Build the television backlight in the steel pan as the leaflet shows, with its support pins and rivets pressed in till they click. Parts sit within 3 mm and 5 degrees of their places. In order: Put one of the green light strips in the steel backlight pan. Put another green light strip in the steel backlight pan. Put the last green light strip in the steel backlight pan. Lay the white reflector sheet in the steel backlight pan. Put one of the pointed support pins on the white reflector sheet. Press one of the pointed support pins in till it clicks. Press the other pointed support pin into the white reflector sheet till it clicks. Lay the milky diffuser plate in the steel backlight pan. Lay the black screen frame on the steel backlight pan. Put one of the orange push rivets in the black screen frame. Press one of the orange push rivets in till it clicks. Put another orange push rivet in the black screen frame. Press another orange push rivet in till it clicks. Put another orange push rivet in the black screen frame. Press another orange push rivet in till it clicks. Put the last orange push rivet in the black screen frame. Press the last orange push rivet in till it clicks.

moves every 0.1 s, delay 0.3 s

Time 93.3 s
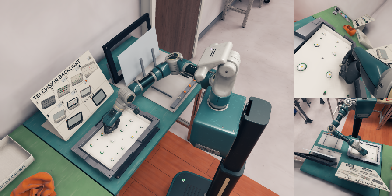C550 R449794438487598487429482432000t517536603i519555607m506543567r490540559l478540553e536741511

Rt501497502i499505500m500500505r500501504l500500505
Rt500499502m500500504
R501494498r500501503
R501483498r500500502l500500501
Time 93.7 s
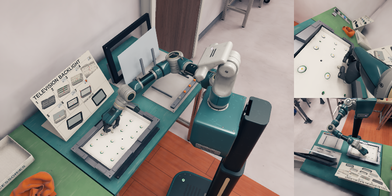C550 R449791439487598488429482432007t518531605i518563607m506543572r491540562l479539556e537740511

R502470500r500500502
R505461502l501500501
R515463507501500499500e511477513
R530476516e526481519
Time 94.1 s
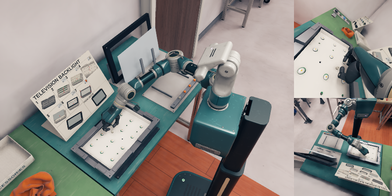C550 R449787439487598488429482432008t517530606i518564607m506543574r491540565l478539559e536739512

R542490524
R548497528501500499500
R549500528501500498500
R548501527
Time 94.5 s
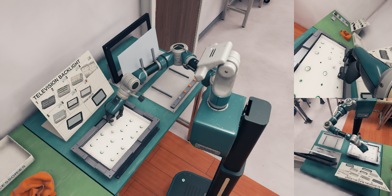C550 R460774445487599488428483432008t517530606i518564607m506543574r491541566l479539560e546730519

R548502527501499498500
R548502527
R548501527501500498500
R549501527501500498500
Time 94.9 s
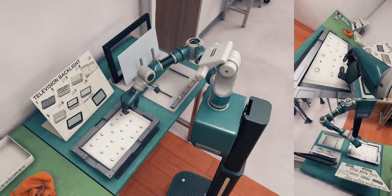C550 R477773456489599489428484432008t517530606i518564607m506543574r491541566l479539560e562729525

R549501528
R548501528501500499500
R548501528501500498500
R548501527501500498500
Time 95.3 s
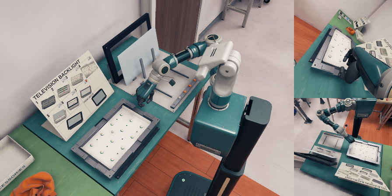C550 R497773468490599491428487432008t517530606i518564607m506543574r491541566l479539560e586724528

R547501527
R548501527501500499500e552481475
R548501528501500498500e550482471
R548501528
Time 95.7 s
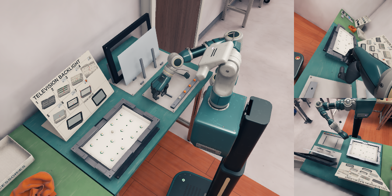C550 R516773480492599492427489432008t517530606i518564607m506543574r491541566l479539560e611716523

R543507525501500498500
R535516520
R523526513
R510533506
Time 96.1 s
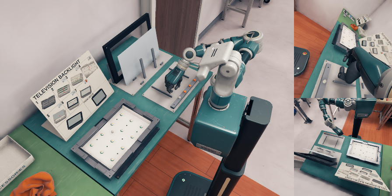C550 R538774494493600493427490432008t517530606i518564607m506543574r491541566l479539560e634707509

R502533501
R499530499
R499521499
R500511499
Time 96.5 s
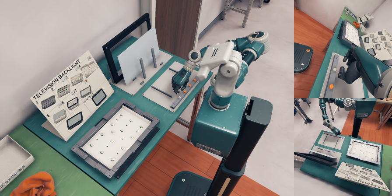C550 R544784497494600494427491432008t517530606i518564607m506543574r491541566l479539560e636706508

R500503499
R500500499501500500500
hold
hold
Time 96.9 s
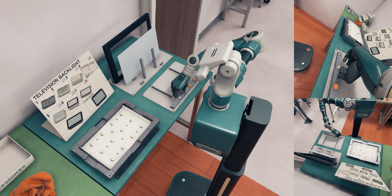C550 R544791498494600494427491432008t517530606i518564607m506543574r491541566l479539560e633707510

hold
hold
hold
R499500499
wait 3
R500508500
R500514500
R500516500
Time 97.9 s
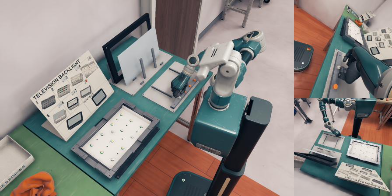C550 R544791498494600494427492432008t517530606i518564607m506543574r491541566l479539560e633707510

R500513499
R500511499
R500510499
R500507499
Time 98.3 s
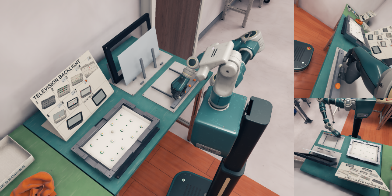C550 R544796498494600494427492432008t517530606i518564607m506543574r491541566l479539560e631708512

hold
hold
Rt500504501i500495501
hold
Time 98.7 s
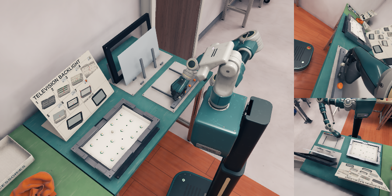C550 R544799498494600495427492432008t517531606i518564607m506543574r491541566l479539560e630709513

Ri500495500
Ri501494500
Rt500497501i500497500
Rt501499499i501498498l500500499
Rt501500499m500500497r500500497l500500497
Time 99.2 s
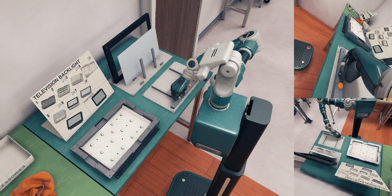C550 R544799498494600495427492432002t517534606i518560608m506543574r491541566l479539560e630709513

Rt501503499i501497498
Rm500500497r499500497
R500501498m500500497r499500497l500500498
Ri500497499m500500497l500500498
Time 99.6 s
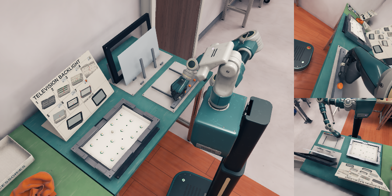C550 R544799498494600495427492432002t517533605i519558607m506543572r491540564l479540558e630709513

Rm500500497r500501498l500501498
Rm500501498r500501498l500501498
R500497498t501502499i501496498m500501498r500501498
R500490498t501503499m500501498r500501498l500501498
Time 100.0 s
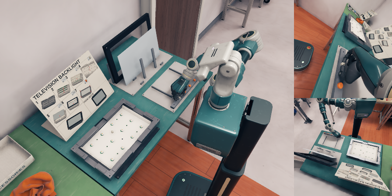C550 R544799498494600495427492432001t517534605i519558608m506543569r490540561l479540555e630709513

R500480498t500504499i500495498m500500497r500501498l500501498
R500470498i500495498m500500497r500501498
R499462498
R497457497t500503499i500497499e515497487
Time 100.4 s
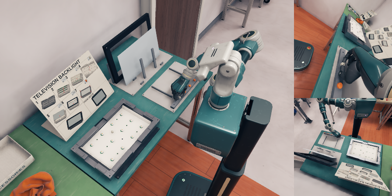C550 R544797498494600494427492432001t518534606i519557608m506544566r490541559l478541553e630709512

R489462490m500500501
R475474479t501504498i501496498
R463487469i501495498
R457496464t501503498i501497498
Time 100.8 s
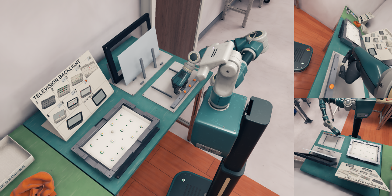C550 R544782498494600495427492432001t517534606i518557608m506544563r490542557l478542552e636706508

R456500463t500502499i500498499m500500501r500500501l501499501
R457501462500500500500m500500502r500500502l501499502
R457501462i500497499m500500502
R457501462t500503499
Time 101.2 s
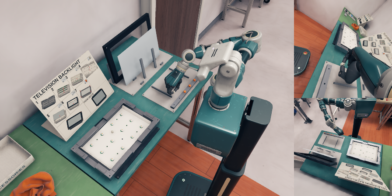C550 R529775485494600494427492432001t518534606i519557608m506544564r490542557l478542552e623711518

R457500462i501496498
R457500463t500504498m500500499r500500499l500500499e439516512
R457500462i501495497m500500498r500500498l500501498e436513507
R457500463t501504498r500501498e436514501
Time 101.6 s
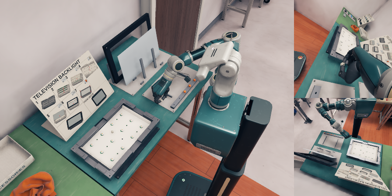C550 R513775472495600494428492432001t517534606i518558608m506544566r490542559l479541554e605719525

R458501462t501505498i501495498m500501498r500501498e438516496
R458501463l500500499e439512491
R458501462
R458500462
